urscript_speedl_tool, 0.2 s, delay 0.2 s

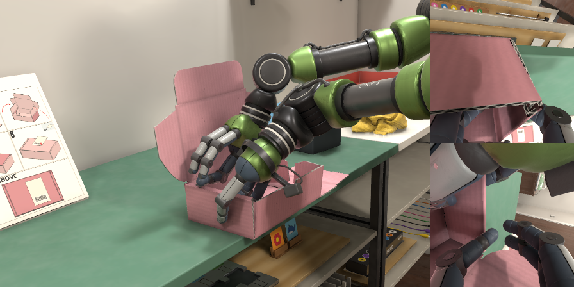R -38 272 818, -67 40 -63, -13 -89 -43, 7, tips 0 -14 147, 12 10 147, -12 10 147. L 2 339 787, -51 85 15, -58 -21 -79, 6, tips 0 12 143, 12 -12 146, -12 -11 145. Base. Camera 1189, -1 26 97, 100 6 0

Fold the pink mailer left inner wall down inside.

speedl(in_tool([-0.004, 0.008, -0.003, 0.00, 0.00, 0.00]), a=5) # right
rq_move(199) # right
set_thumb([0.000, 0.010, 0.001]) # right
set_index([0.000, 0.000, 0.000]) # right
set_middle([0.000, 0.000, 0.000]) # right
speedl(in_tool([-0.001, 0.001, 0.002, 0.00, 0.00, 0.00]), a=5) # left
rq_move(255) # left
set_thumb([0.000, 0.000, 0.000]) # left
set_index([0.000, 0.000, 0.000]) # left
set_middle([0.000, 0.000, 0.000]) # left
set_base([0.000, 0.000, 0.00])
